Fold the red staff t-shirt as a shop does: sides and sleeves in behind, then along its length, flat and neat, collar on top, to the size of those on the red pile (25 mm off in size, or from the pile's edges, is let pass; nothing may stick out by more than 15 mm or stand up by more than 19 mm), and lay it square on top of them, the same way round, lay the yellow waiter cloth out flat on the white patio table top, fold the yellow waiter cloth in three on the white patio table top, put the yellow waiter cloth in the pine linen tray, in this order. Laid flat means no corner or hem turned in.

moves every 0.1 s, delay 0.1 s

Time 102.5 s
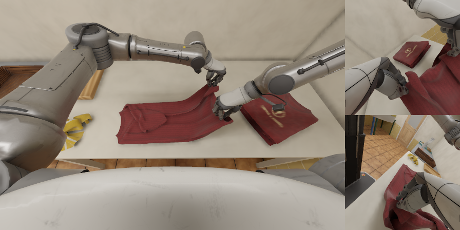C561 R554620315503600499400503497000t517540636i526554636m506557636r489552631e621496296 L552620361507600500400507497001t516462635i522445636m506445637r489449632e441556337 E500560

Rt503525491 L497499499t503477491i499515494
Rt503525491 Lt503477491
Rt503525491 Lt503476491
Rt503525491 Lt503477491
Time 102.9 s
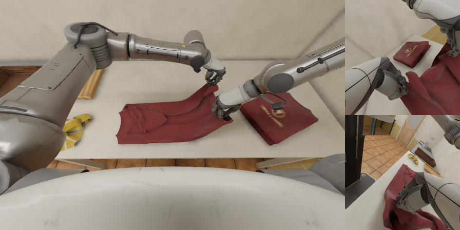C561 R554620315503600498400503497000t517540636i526554636m506556636r489552631e621496296 L552620361507600500400507497001t516462635i523445636m506445637r489448632e440556337 E500560

Rt503525491 Lt503477491
Rt503525491 L500499499t503477491
Rt503525491 L500499499t503477492
R498499498t503525491 Lt503476492
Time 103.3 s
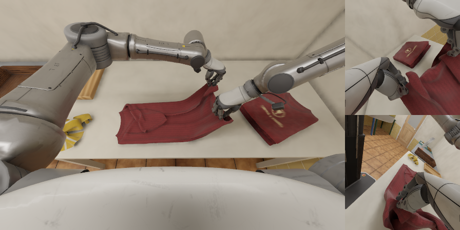C561 R554620315503600498400503497000t517540636i526554636m506556636r489552631e621496296 L552620361507600500400507497001t516463635i524446636m506445637r489448632e440556337 E500560

Rt503525490 Lt503476492
Rt503525490 Lt503476492
Rt503525490 Lt503477491
Rt503525491 Lt503476491
Rt503525491 Lt503476491
Rt503525491 Lt503476491
Rt503525491 Lt503477491
Rt503525491 Lt503477491
Rt503525491 Lt503476491
Rt503525490 Lt503476491 B500503500
Rt503525490 Lt503476491 B499511500
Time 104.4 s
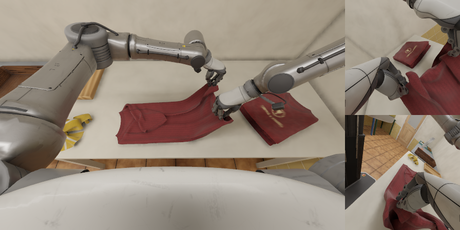C561 R554620315503600498400503497000t517540636i526554636m506556636r489552631e620496296 L552620361507600500400507497001t516462635i524446636m506445637r489448632e440556337 E500560

Rt503525490 L498499499500500499500t503476491 B499522500
Rt503525491 Lt503476491 B498534500
Rt503525491 Lt503476491 B498544500
Rt503525491 Lt503476491 B498552500
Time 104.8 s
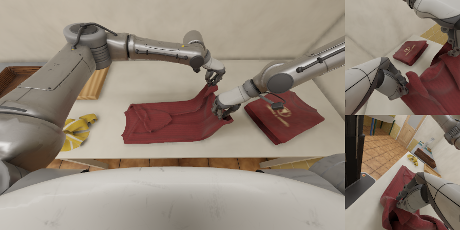C561 R553620315503600498400503497000t517540636i526554636m506556636r489552631e618495297 L551620361508600500400508497001t516462635i524446636m506445637r489448632e438556337 E500560

Rt503525491 Lt503476491 B497559500
Rt503525491 Lt503476491 B497563501
Rt503525491 Lt503476491 B497565501
Rt503525490 Lt503476491 B497563500
